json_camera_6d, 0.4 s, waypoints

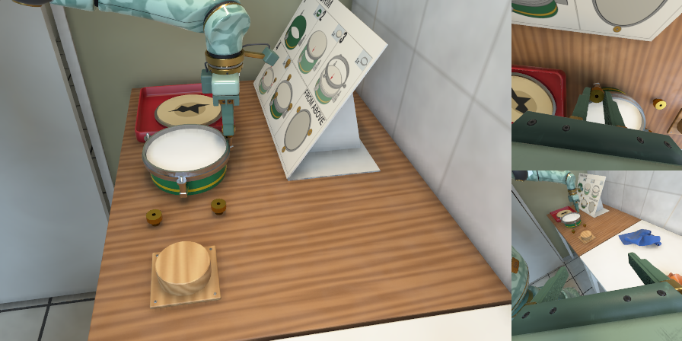R -210 204 109, 36 -13 92, 93 13 -34, 110. L -54 -91 807, 0 78 62, 4 62 -78, 24. Base. Camera 504, 0 -79 -62
{"right": {"position": [-0.210, 0.204, 0.109], "rotation": [0.081, -0.983, -0.166, 0.930, 0.134, -0.343], "gripper": 0.110}, "left": {"position": [-0.054, -0.091, 0.807], "rotation": [0.999, -0.030, 0.031, 0.043, 0.620, -0.783], "gripper": 0.024}, "base": [0.000, 0.000, 0.000]}

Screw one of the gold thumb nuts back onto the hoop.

{"right": {"position": [-0.210, 0.204, 0.109], "rotation": [0.080, -0.983, -0.167, 0.930, 0.134, -0.343], "gripper": 0.110}, "left": {"position": [-0.054, -0.092, 0.807], "rotation": [0.682, 0.457, -0.571, -0.731, 0.427, -0.532], "gripper": 0.015}, "base": [0.000, 0.000, 0.000]}
